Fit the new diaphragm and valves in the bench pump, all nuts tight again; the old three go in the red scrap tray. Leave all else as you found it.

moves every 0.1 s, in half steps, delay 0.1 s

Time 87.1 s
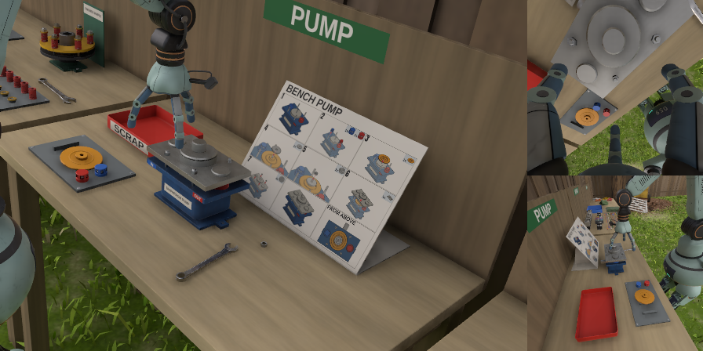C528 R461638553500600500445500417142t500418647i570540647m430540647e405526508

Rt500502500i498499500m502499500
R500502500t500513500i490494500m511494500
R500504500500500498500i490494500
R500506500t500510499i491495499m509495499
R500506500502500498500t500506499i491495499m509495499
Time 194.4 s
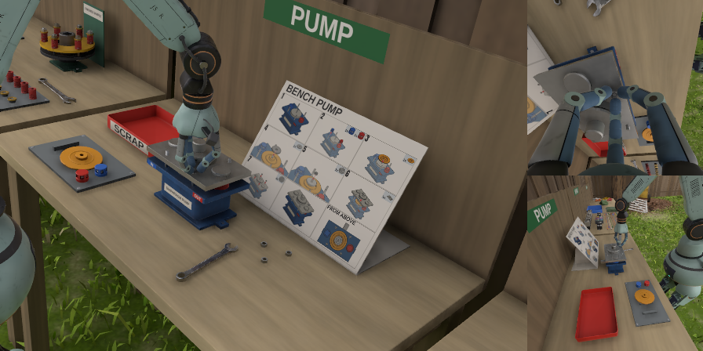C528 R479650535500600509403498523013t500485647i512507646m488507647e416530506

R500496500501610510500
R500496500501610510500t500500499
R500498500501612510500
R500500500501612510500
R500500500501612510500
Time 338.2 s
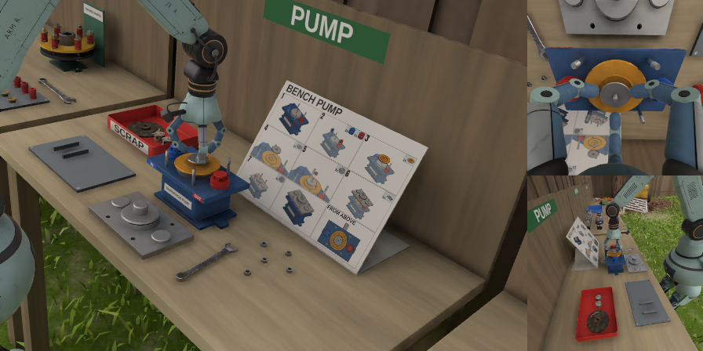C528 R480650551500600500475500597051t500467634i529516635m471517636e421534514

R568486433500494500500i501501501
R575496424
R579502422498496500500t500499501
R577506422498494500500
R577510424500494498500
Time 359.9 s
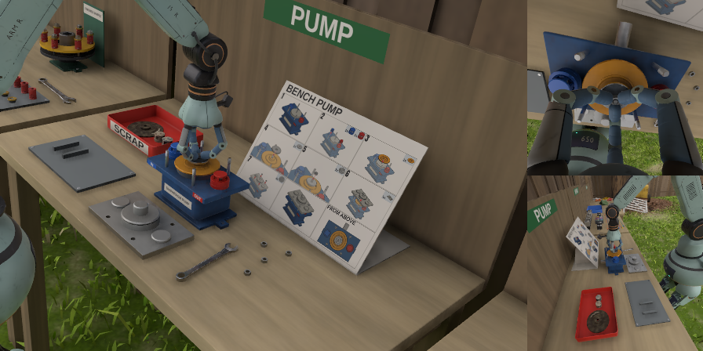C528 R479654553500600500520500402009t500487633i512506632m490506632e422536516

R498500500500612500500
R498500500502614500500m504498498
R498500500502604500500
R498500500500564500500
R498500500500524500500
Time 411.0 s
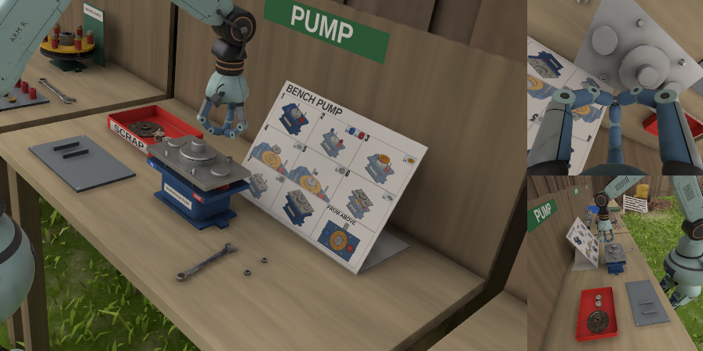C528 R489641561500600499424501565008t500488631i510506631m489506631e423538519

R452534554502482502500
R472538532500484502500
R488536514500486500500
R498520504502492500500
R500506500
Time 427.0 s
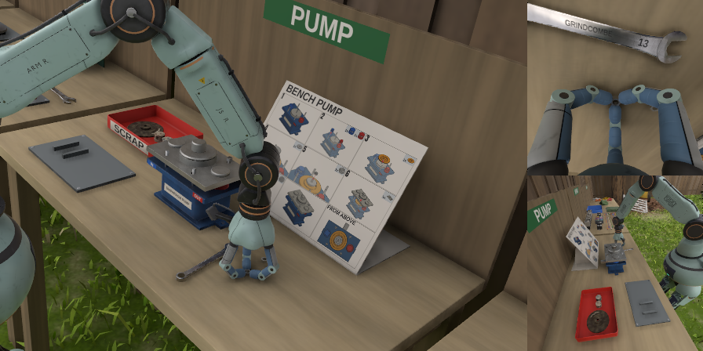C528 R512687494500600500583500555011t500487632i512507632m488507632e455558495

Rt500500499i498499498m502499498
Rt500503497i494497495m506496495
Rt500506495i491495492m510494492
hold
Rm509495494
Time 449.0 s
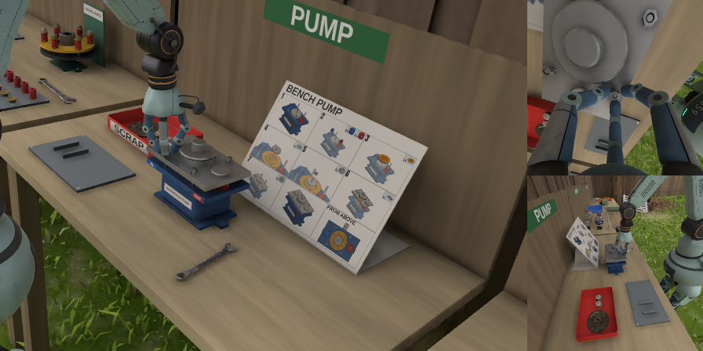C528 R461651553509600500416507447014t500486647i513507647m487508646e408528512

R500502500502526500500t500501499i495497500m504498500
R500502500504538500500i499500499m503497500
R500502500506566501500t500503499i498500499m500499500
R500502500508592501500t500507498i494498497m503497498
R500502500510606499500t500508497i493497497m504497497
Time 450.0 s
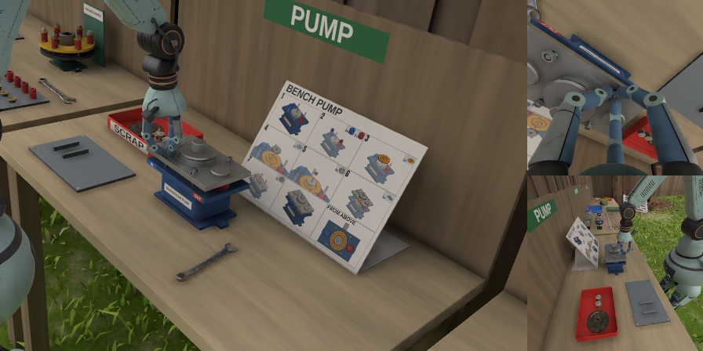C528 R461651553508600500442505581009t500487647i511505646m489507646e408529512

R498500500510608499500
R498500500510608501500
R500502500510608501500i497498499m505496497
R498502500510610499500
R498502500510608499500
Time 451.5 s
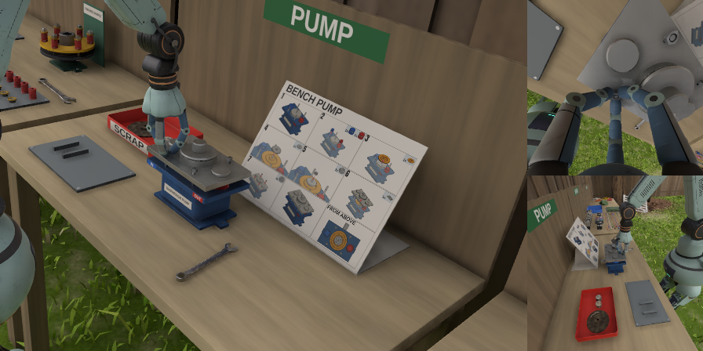C528 R461651554508600500557495418009t500489646i512505646m489507646e408529512

R500502500510608499500
R500502500510608499500i493502498
R500504500510608501500
R498502500510608501500m505495497
R498502500510602501500i493499498
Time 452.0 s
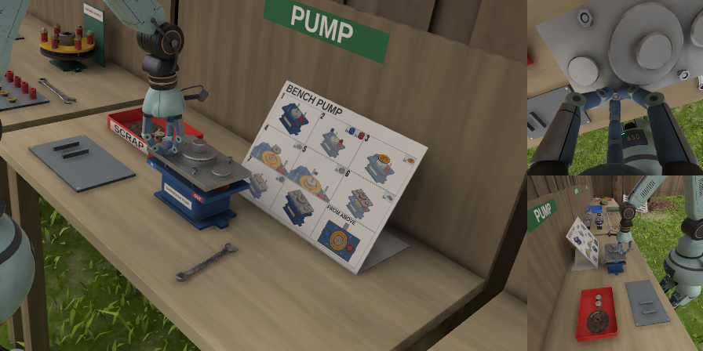C528 R461651553509600500471502404009t500488647i512507647m489506646e408529512

R498502500506564499500m506496497
R498500500502524500500
hold
hold
R498496500500492500500t500503499i495499498m504497498
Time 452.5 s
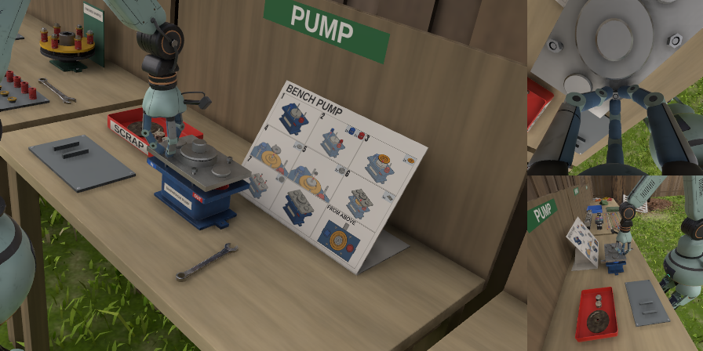C528 R461651553509600500444505417009t500488647i512506647m490506645e408528512

R498490500498478500500t500501499i498500499m501499499
R498490500494442501500t500499500i501500500m499501500
R498492500492408501500t500498500i502501500m498502500
R500496500490392499500t500497500m498501500
R500496500490390499500t500497500m499500500
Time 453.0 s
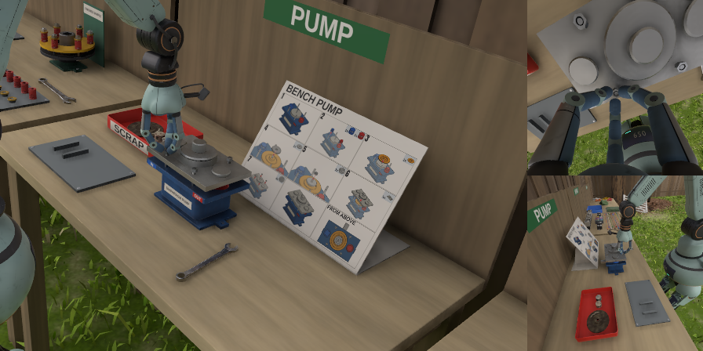C528 R461649553509600500502500400013t500486647i513507647m488507645e407528511

R500498500490388501500m499500501
R500498500490390501500m499501501
R500500500490390499500m499501501
R500500500490390499500t500501500
R500500500490388499500
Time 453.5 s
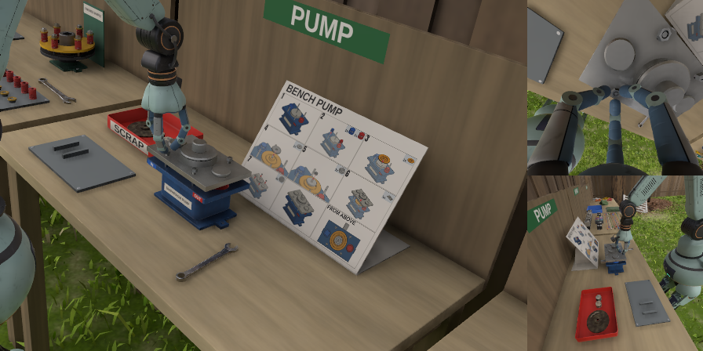C528 R461649554509600500587492452015t500484647i514508647m487507646e407528511

R500500500490388501500
R500500500488388501500
R500500500488390499500
R500500500490390499500
R500500500490388501500
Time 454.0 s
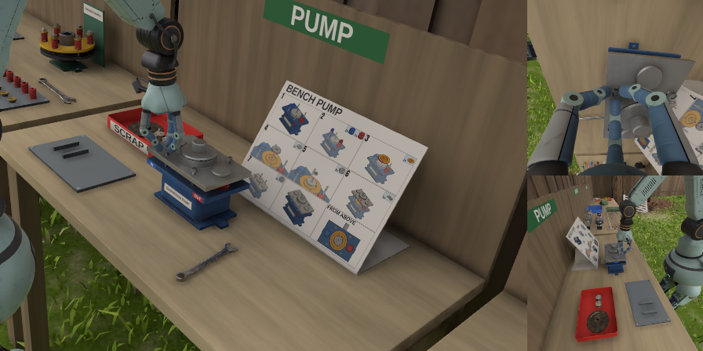C528 R461649553509600500579493561014t500485647i514508647m487507646e407528511

R500500500490388501500
R500500500490390499500
R500500500490388499500
R500500500488388499500
R500500500488388499500
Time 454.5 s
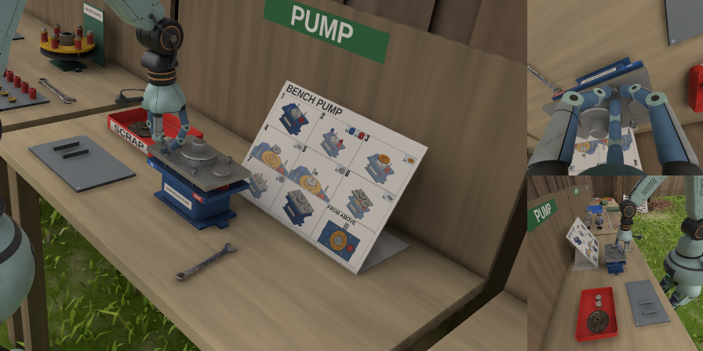C528 R461649553509600500497500600014t500485647i514508647m487507646e407528511

R500502500490390501500
R500502500490390501500
R500504500490390499500
R500504500490388499500
R500506500490392499500
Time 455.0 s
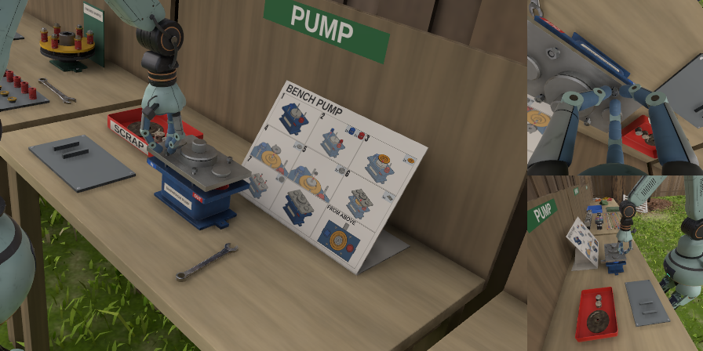C528 R461650554509600500413508548014t500485647i514508647m487507646e407528511

R502508500492418499500
R502510500494446501500
R500508500498474500500
hold
hold
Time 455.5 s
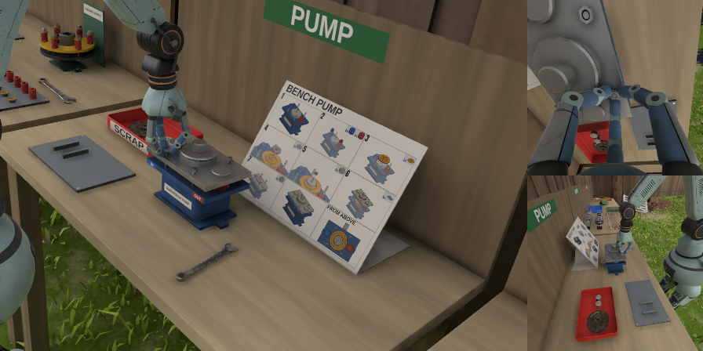C528 R461651553509600500401509505014t500485647i513508646m487507646e408528512

R500502500500502500500t500500499
Rt500501499i496498500m504498500
R500502500500510500500
R502502500502518500500t500500501i496498500m504498500
R502502502504526500500t500501500i499500500m501500500
R500504502504540500500t500504498i495498497m504497497
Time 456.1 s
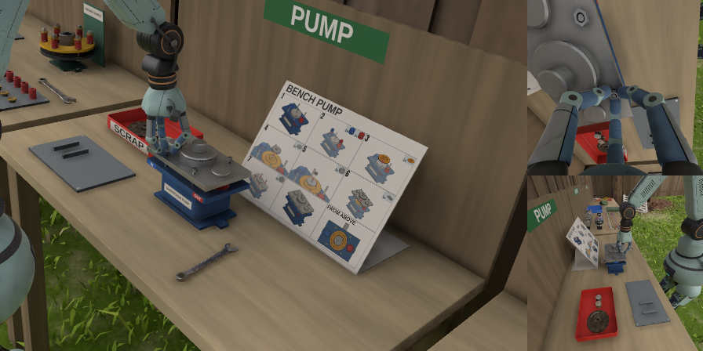C528 R461651553509600500402508516011t500484647i511506647m490507647e408528512

R500504500506570499500t500505497m504496497
R502502500508598499500
R502502500510610501500
R500502500512614501500t500503499
R500502500512614499500
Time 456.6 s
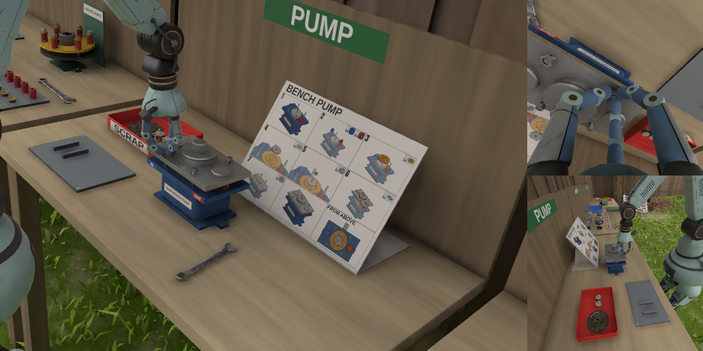C528 R461651553509600500457504590010t500486646i510506645m489507646e408529512

R500500500510612499500
R500500500510612501500
R500502500510612501500
R500502498510610501500m505495497
R498502498510610499500
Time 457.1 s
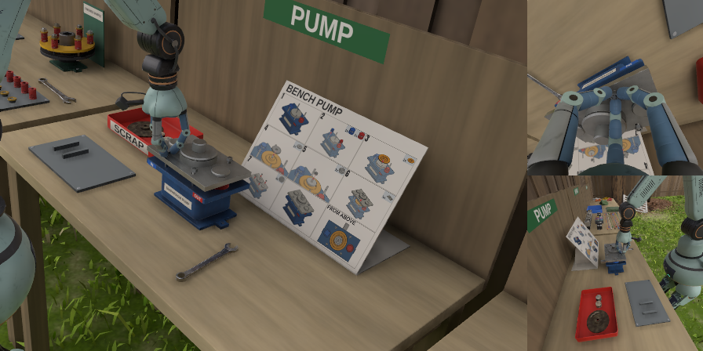C528 R461651554509600500548496588010t500486646i510506646m491508646e408529512

R500502498510612499500
R500504498512612501500i495500499m502491497
R500502498512612501500
R498502500512612501500
R498502500510612501500
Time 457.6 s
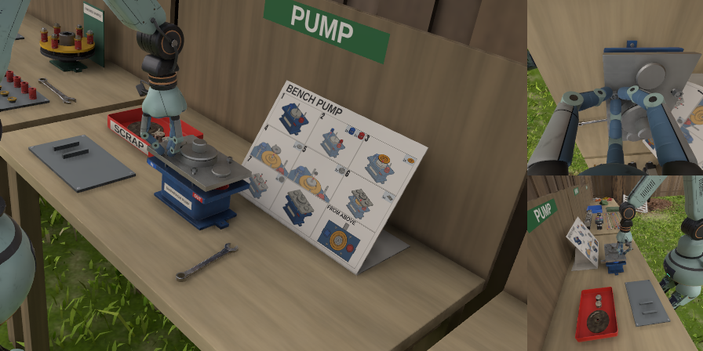C528 R462651553509600500599491491010t500487645i510508647m489507647e408528512

R498502500510612501500t500501500i496497497m505494496
R498502500510610501500
R498502500510610499500
R498502500510612499500
R498502500512612499500
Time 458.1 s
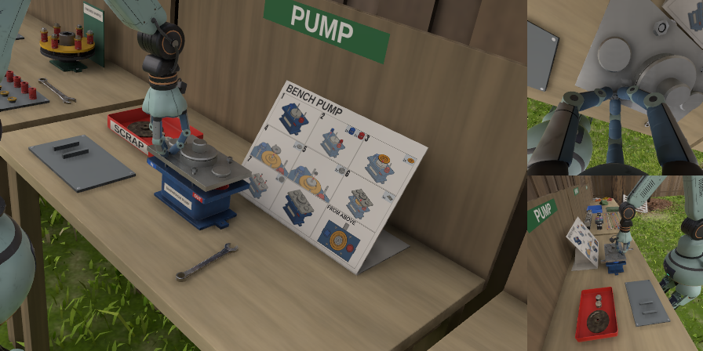C528 R462651553509600499543496410009t500487646i511505646m489507646e408529512

R498504500512612501500i494500498
R498504500510612501500m506494497
R498502502510614501500m505496498
R498502502510604501500m505497498
R500502502506566499500
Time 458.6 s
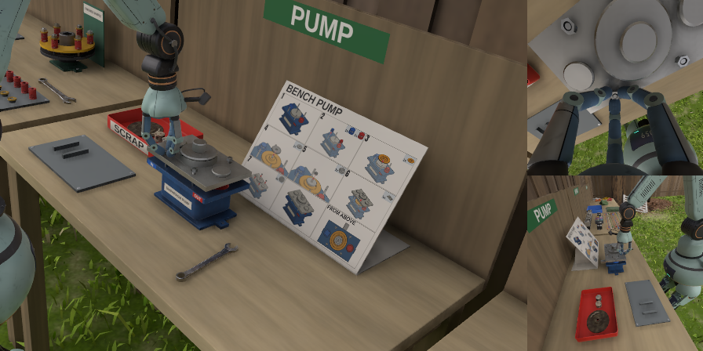C528 R461651553509600500449504414009t500486646i511506646m490505646e408528512

Ri493499497
R500502502502504500500
hold
hold
R500496502498492500500t500501499i495499498m503498498
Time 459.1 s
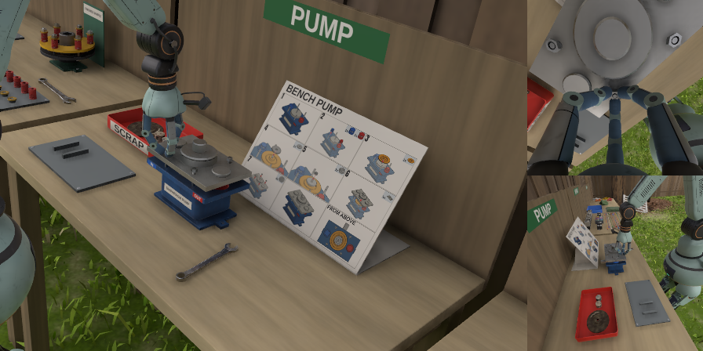C528 R461651553509600500444505417009t500486646i511506646m490505646e408528512

R498490502498478500500i498500500m501499500
R498490502496442500500t500499500i501500500m499501500
R498494500492408499500i501500500
R500496500490392499500t500499501i502500500
R500496500488390501500i502501500m498501500
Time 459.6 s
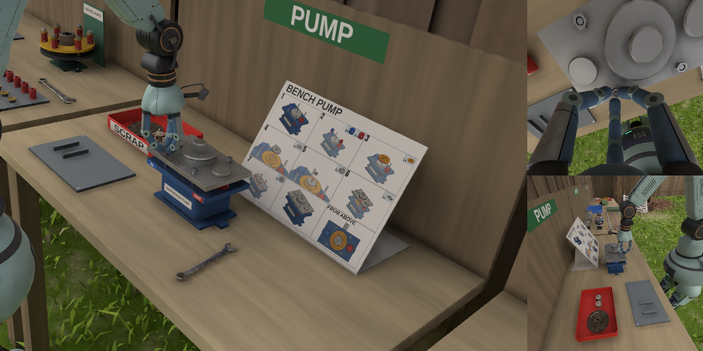C528 R461649554509600500503500400011t500485646i512507646m489506646e407528511

R500498500488390501500t500499500m498501500
R500500500490388499500t500499500
R500500500490388499500m499501501
R500500500490388501500m499501501
R500500500490388501500
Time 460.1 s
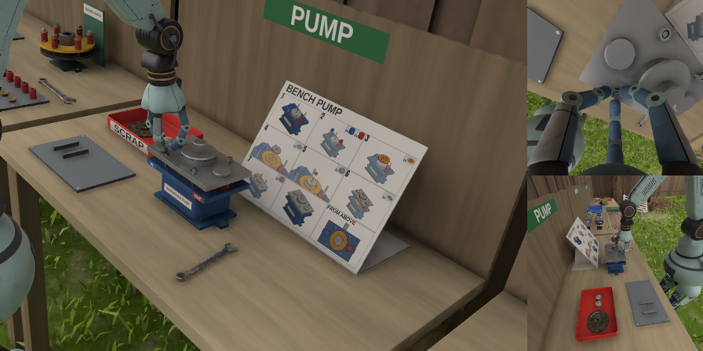C528 R461649554509600500592492462014t500485646i513508646m487507647e407528511

R500500500490390501500
R500500500490390499500
R500500500490388499500
R500500500488388499500
R500500500488390501500
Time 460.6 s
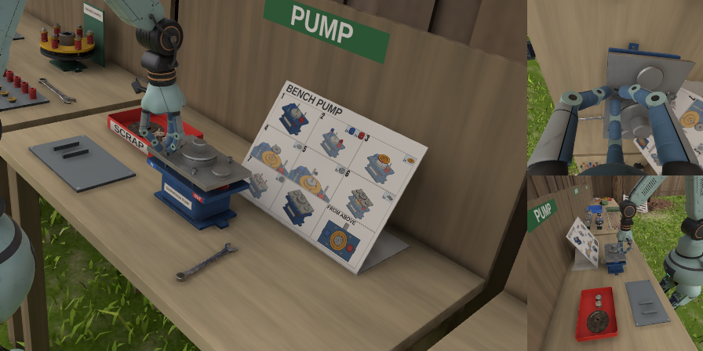C528 R461649553509600500585492552014t500485646i513508646m487508647e407528511

R500500500490390501500
R500500500490388501500
R500500500490388499500
R500500500490388499500
R500500500490390499500
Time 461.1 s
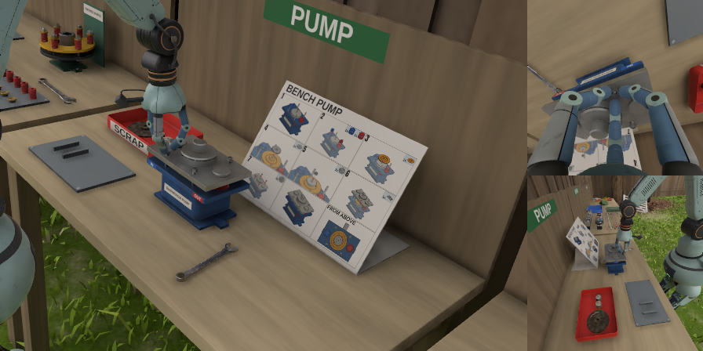C528 R461649554509600500498500600014t500485646i513508646m487508647e407528511

R500502500488388499500
R500502500488388499500
R500504500490390501500
R500504500490388501500
R502504500490394499500
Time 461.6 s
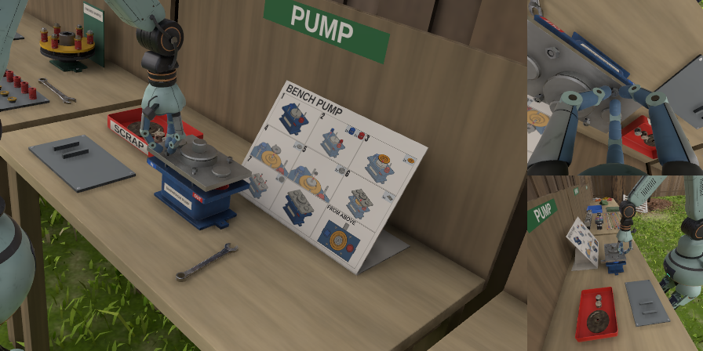C528 R461650553508600500413507548014t500485646i513508646m487508647e407528511

R502508500492418499500
R500512500494448501500
R500508500498474500500
hold
hold
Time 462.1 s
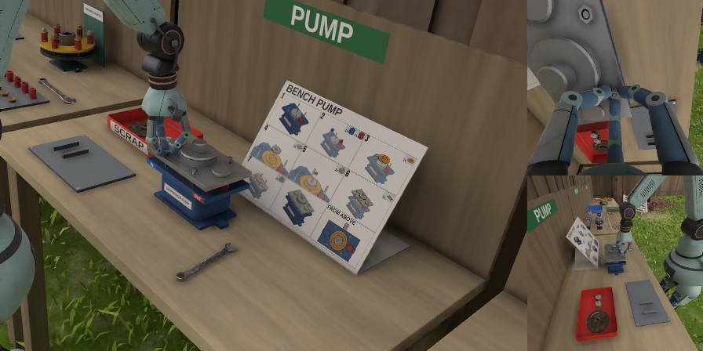C528 R461651554509600500401509505014t500485646i513508646m487507646e408528512

R500504500500510500500t500504500i497498500m504498500
R500504500502518500500
R500504500502528500500t500499500
R500504500504540500500i501501500
R500504500506568499500t500505498i496499498m503498498
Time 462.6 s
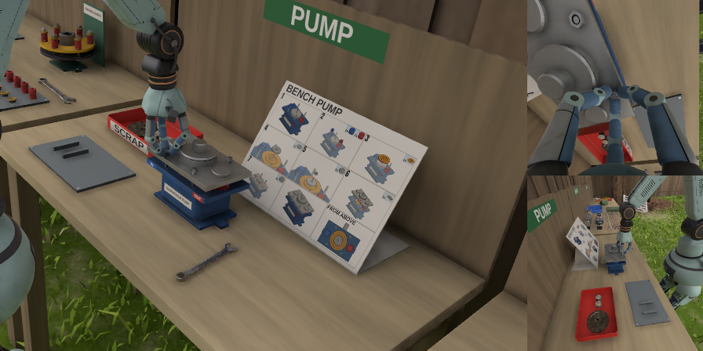C528 R461651553509600500405508531011t500484647i512505646m490506646e408528512

R502504500508598499500t500508498i494499498m504497498
R502502500510612501500m503496498
R500502500512612501500t500506498m503495498
R500502500512614499500m504495497
R500502500510614499500i496499498
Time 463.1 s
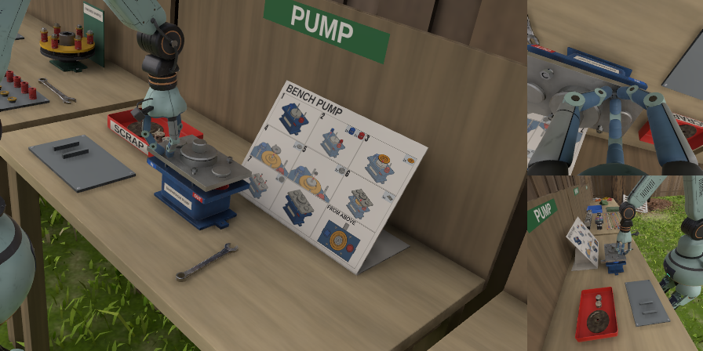C528 R461651553509600500466503594009t500486647i510506646m489506647e408528512

R500504500510614501500
R500504500512614501500
R498504500512614501500
R498504500512616501500
R500504500510614501500
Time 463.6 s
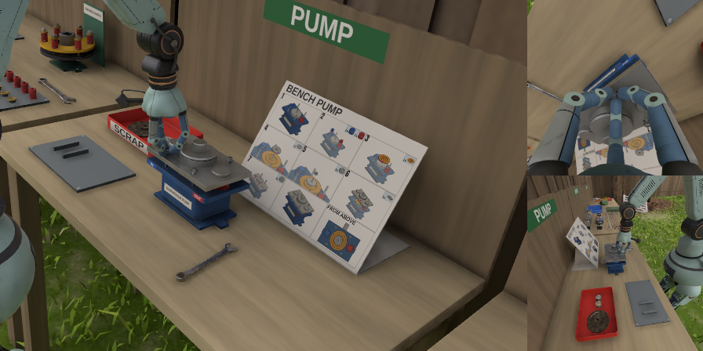C528 R461651553509600500564494577009t500487646i510507646m490508647e408528512

R500504500510614501500
R498504502512614501500t500503499i496497498m505493496
R498504502512616499500
R500504500510614499500
R500504500510612501500
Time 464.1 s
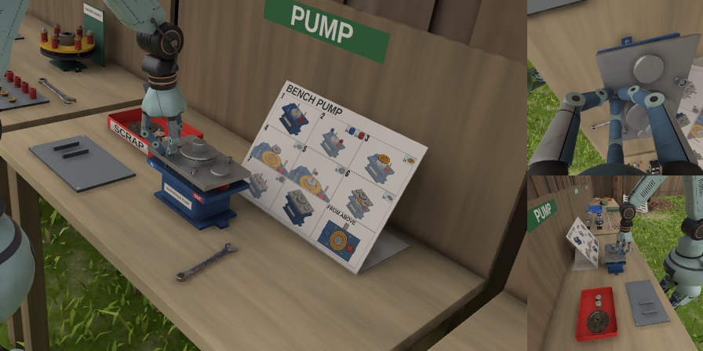C528 R461651553509600499598491483009t500489646i511508646m489507646e408529512

R500504500512614501500
R500504500512616499500
R500504500510614499500
R500504500510614501500
R500504500512616501500t500502499i495501498m505494497
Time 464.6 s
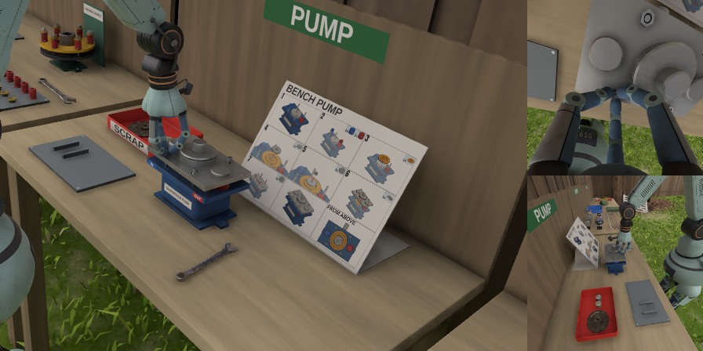C528 R462651553509600500524498403008t500488647i511505645m490506646e408528512

R498506500512616501500
R498504500510614501500
R500504502510606501500
R500504502506570499500
hold
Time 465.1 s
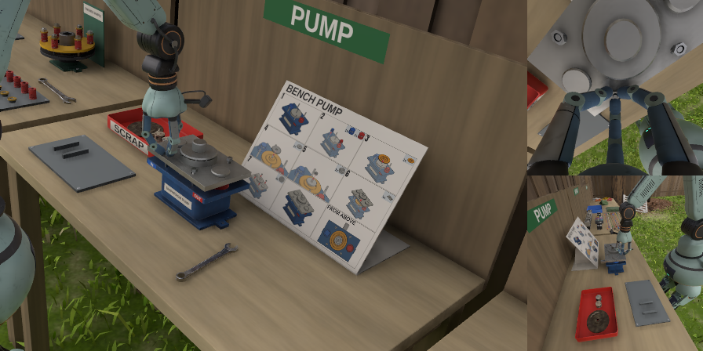C528 R461651553509600500446505416009t500487647i511506645m490506646e408529512

hold
hold
R498498500500496500500t500502499i497500499m502498499
R498492500498482500500t500499500i499500500m501500500
R498492502496444500500t500498500i502501500m499501500
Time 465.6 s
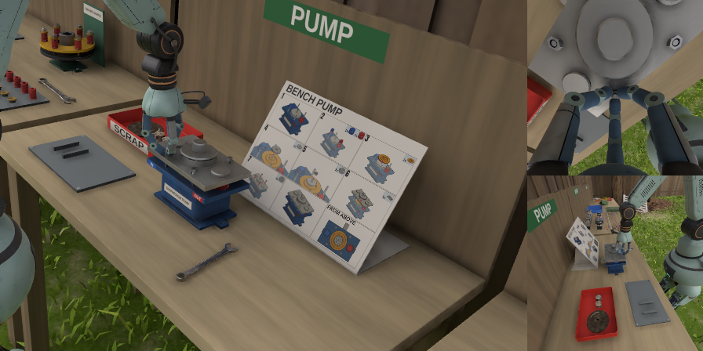C528 R461650553509600500456504410008t500487647i510506645m490505646e408528512

R500494500492410501500
R500494500490394499500i502500500m498501500
R500496500490390499500i501500501m498501501
R500498500490388501500i500501501m498501501
R500500500488388501500i500501501
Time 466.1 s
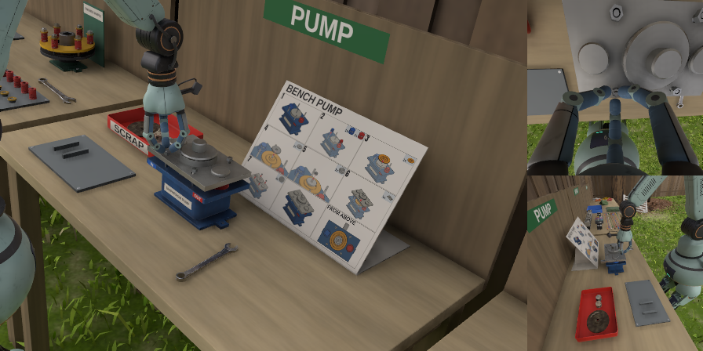C528 R461649553508600500552495414013t500485647i513507646m488507646e407528511

R500500500490390499500i500501500
R500500500490388499500
R500500500490388501500
R500500500490390501500
R500500500490388499500
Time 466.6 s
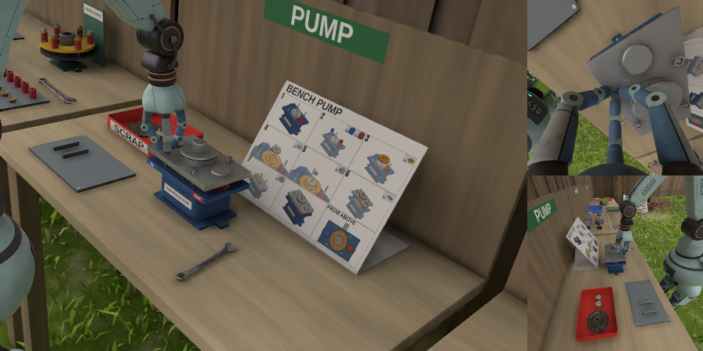C528 R461649554508600500599492491014t500485647i513508646m488507647e407528511

R500500500488388499500
R500500500488388499500
R500500500490388501500
R500500500490388501500
R500500500490390499500
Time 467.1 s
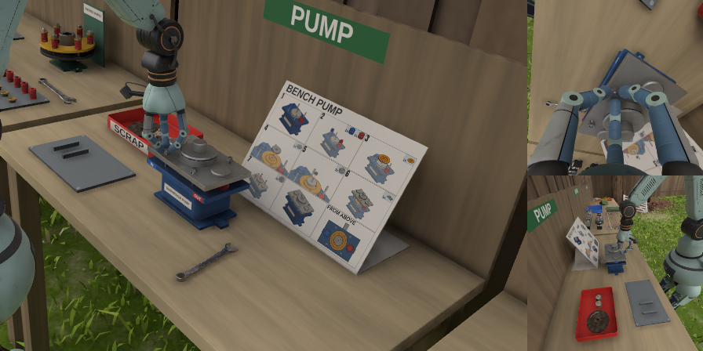C528 R461649553509600500557495582014t500485647i513508646m488507647e407528511

R500500500488388499500
R500500500488388499500
R500500500490388501500
R500502500490388501500
R500502500490390499500
